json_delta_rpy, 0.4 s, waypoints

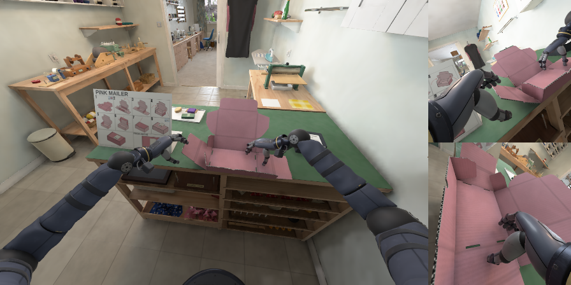R 610 -184 27, 3 12 -99, 67 73 11, 79, tips 15 0 125, 21 94 125, 4 94 126, -13 94 122, -27 94 107. L 558 159 109, 36 -50 -79, -76 33 -56, 75, tips 15 -2 125, 21 -92 126, 4 -92 125, -13 -93 122, -28 -94 108. Base. Head 2 42. Camera 134 3 549, 74 3 -67, 3 -100 0

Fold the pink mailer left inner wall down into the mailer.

{"right": {"position": {"x": -4.9, "y": -46.0, "z": -0.1}, "rotation": {"roll": 4.4, "pitch": 2.5, "yaw": -12.5}, "grip": 0.87, "thumb": {"thumb_x": 0.0, "thumb_y": -1.7, "thumb_z": 0.0}, "index": {"index_x": 0.0, "index_y": 2.4, "index_z": 0.0}, "middle": {"middle_x": 0.0, "middle_y": 2.4, "middle_z": 0.0}, "ring": {"ring_x": 0.0, "ring_y": 1.5, "ring_z": 0.0}, "little": {"little_x": -0.7, "little_y": 2.2, "little_z": -1.3}}, "left": {"position": {"x": 2.0, "y": 10.3, "z": -2.6}, "rotation": {"roll": -9.3, "pitch": 8.2, "yaw": 11.7}, "grip": 0.79, "thumb": {"thumb_x": 0.1, "thumb_y": 0.9, "thumb_z": 0.0}, "index": {"index_x": 0.0, "index_y": -0.2, "index_z": 0.0}, "middle": {"middle_x": 0.0, "middle_y": -0.5, "middle_z": 0.0}, "ring": {"ring_x": 0.0, "ring_y": 0.5, "ring_z": 0.0}, "little": {"little_x": 0.4, "little_y": 0.0, "little_z": -0.6}}, "head": {"pan": -0.1, "tilt": 0.0}}
